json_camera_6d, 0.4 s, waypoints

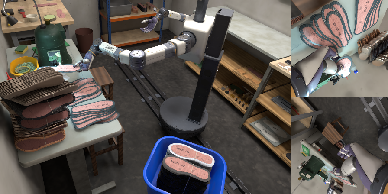R -28 -617 1932, -84 29 -45, -15 67 72, 47, tips 15 16 124, 21 78 125, 4 77 125, -12 78 122, -27 80 110. L -441 -185 1397, -72 31 -62, 6 -86 -50, 0, tips 15 -38 124, 21 -54 126, 4 -52 124, -13 -49 121, -28 -50 110. Base. Camera 1706, 6 -76 -65
{"right": {"position": [-0.028, -0.617, 1.932], "rotation": [-0.514, -0.677, 0.526, -0.148, 0.674, 0.723], "gripper": 0.047, "thumb": [0.015, 0.016, 0.124], "index": [0.021, 0.078, 0.125], "middle": [0.004, 0.077, 0.125], "ring": [-0.012, 0.078, 0.122], "little": [-0.027, 0.080, 0.110]}, "left": {"position": [-0.441, -0.185, 1.397], "rotation": [0.690, 0.396, -0.606, 0.057, -0.864, -0.500], "gripper": 0.000, "thumb": [0.015, -0.038, 0.124], "index": [0.021, -0.054, 0.126], "middle": [0.004, -0.052, 0.124], "ring": [-0.013, -0.049, 0.121], "little": [-0.028, -0.050, 0.110]}, "base": [0.000, 0.000, 0.000]}

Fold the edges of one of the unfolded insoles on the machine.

{"right": {"position": [-0.028, -0.617, 1.932], "rotation": [-0.514, -0.677, 0.526, -0.148, 0.674, 0.723], "gripper": 0.047, "thumb": [0.015, 0.016, 0.124], "index": [0.021, 0.078, 0.125], "middle": [0.004, 0.078, 0.125], "ring": [-0.012, 0.078, 0.122], "little": [-0.027, 0.080, 0.109]}, "left": {"position": [-0.423, -0.191, 1.406], "rotation": [0.722, 0.377, -0.580, 0.049, -0.864, -0.500], "gripper": 0.000, "thumb": [0.014, -0.051, 0.119], "index": [0.021, -0.046, 0.123], "middle": [0.005, -0.051, 0.123], "ring": [-0.012, -0.046, 0.120], "little": [-0.028, -0.050, 0.110]}, "base": [0.000, 0.000, 0.000]}
